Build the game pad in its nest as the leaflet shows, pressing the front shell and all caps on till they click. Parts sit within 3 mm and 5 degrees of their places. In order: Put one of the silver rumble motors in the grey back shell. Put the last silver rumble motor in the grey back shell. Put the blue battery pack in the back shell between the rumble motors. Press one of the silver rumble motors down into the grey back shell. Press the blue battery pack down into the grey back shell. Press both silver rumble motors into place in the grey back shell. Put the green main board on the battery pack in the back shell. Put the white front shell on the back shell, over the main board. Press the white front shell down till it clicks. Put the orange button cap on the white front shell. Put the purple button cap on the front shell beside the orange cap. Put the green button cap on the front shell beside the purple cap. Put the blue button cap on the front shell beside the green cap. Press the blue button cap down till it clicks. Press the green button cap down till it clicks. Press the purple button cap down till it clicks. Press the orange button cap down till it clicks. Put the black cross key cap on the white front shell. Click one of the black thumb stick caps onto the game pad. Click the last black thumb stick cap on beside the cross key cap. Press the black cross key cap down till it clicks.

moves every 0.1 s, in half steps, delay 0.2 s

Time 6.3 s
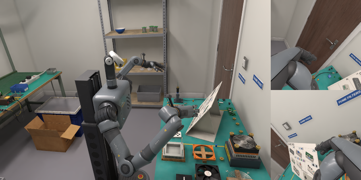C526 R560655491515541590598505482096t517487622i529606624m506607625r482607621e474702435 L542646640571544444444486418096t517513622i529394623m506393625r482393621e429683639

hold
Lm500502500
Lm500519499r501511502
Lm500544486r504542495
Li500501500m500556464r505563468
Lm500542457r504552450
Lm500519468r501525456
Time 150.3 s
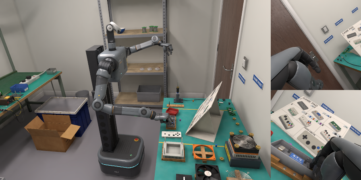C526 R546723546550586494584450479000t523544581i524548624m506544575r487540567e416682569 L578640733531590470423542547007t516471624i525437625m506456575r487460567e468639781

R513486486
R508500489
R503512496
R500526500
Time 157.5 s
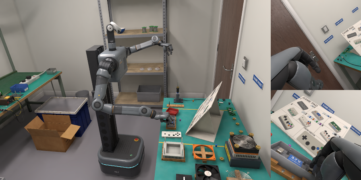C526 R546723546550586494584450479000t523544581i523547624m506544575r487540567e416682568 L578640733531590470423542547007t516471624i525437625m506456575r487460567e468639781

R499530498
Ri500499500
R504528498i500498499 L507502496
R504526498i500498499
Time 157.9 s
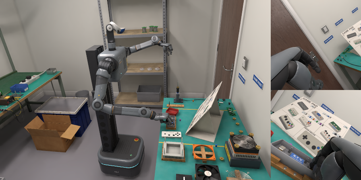C526 R545723546552585493583448480000t523544581i524549624m506544575r487540567e416683569 L578640733531590470423542547007t516471624i525437625m506456575r487460567e468639781

R504512498i500497499
R505498497
R514490492
R521486488i500497499
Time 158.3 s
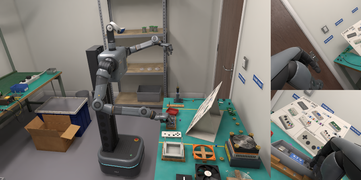C526 R546723546550586494584450479000t523544581i524548624m506544575r487540567e416682568 L578640733531590470423542547007t516471624i525437625m506456575r487460567e468639781

R514496492
R503510496i500499500 L499500498
R497514499 L499500498
R496512500
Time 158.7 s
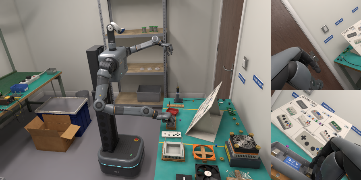C526 R549722545550586494584450479000t523544581i524548624m506544575r487540567e418682566 L579640733531590470423542547007t516471624i525437625m506456575r487460567e468639781

R491512500
R489512501
hold
R496512500i500496499
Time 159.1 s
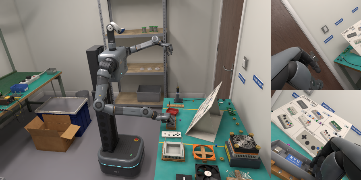C526 R547723545550586493584450479000t523544581i524550625m506544575r487540567e417682567 L578640733531590470423542547007t516471624i525437625m506456575r487460567e468639781

hold
Ri500494498
R497508499
R497498499
R497488499i499492497
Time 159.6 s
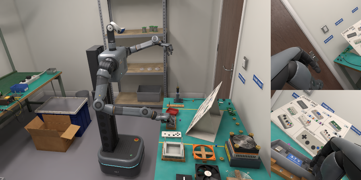C526 R547723545550586493584449479000t523544581i524551625m506544575r487540567e417682567 L578640733531590470423542547007t516471624i525437625m506456575r487460567e468639781

R501486502i499493497
R506490503i500497499
R507500505i500501500
R504512503i500501500 L501500502
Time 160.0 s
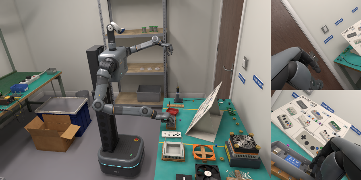C526 R547721545550587494584450479000t523544581i523544623m506544575r487540567e417681566 L579640733531590470423542547007t516471624i525437625m506456575r487460567e468639781

R501526502i500501500
R500534500
R498532501
hold
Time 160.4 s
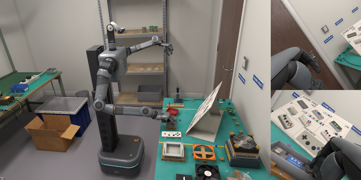C526 R548722545551586493584449479000t523543581i523547624m506544575r487540567e418683568 L578640733531590470423542547007t516471624i525437625m506456575r487460567e468639781

L507504496
hold
R502526499i500499500
R502508499
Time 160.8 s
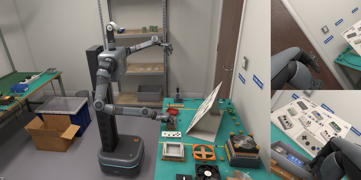C526 R548723546552585493583448480000t523544581i524548624m506544575r487540567e418683569 L578640734531590470423542547007t516471624i525437625m506456575r487460567e468639781

R502490499i500498499
R494486497
R483488494
R483498494i500501500 L497498499
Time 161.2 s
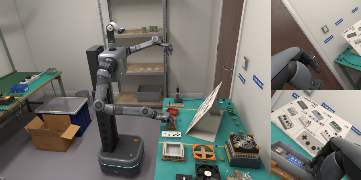C526 R548721545550587494584450479000t523544581i523547624m506544575r487540567e417681566 L579640733531590470423542547007t516471624i525437625m506456575r487460567e468639781

R493510495
R499528498
R502536499
R500528500i500501500
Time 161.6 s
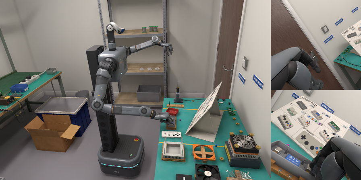C526 R545722544550587494584450479000t523544581i523547624m506544575r487540567e416681567 L578640733531590470423542547007t516471624i525437625m506456575r487460567e468639781

R499528498
Ri500499500
R504528498i500498500 L505502497
hold
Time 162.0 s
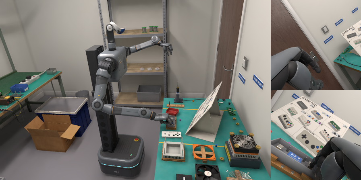C526 R545723545551585493583448480000t523544581i524548624m506544575r487540567e416682568 L578640733531590470423542547007t516471624i525437625m506456575r487460567e468639781

R504526498
R504508498
R506488499
R512484498i500498500
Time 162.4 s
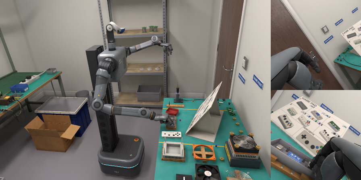C526 R545723545551586493583448479000t523544581i524549625m506544575r487540567e415682568 L578640734531590470423542547007t516471624i525437625m506456575r487460567e468639781

R514486497i500498499e512490480
R507498496i500499500e509494488 L498498501
R504510498
R502528499i500501500
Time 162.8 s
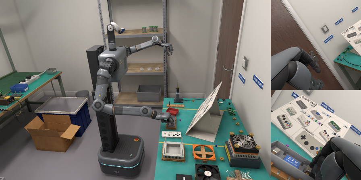C526 R548721544550587493584450479000t523544580i523547624m506544575r487540567e417680564 L578640733531590470423542547007t516471624i525437625m506456575r487460567e468639781

R500536500i500499500
R497532499i500501500 L502502499
R499532498
R504532498i500497499
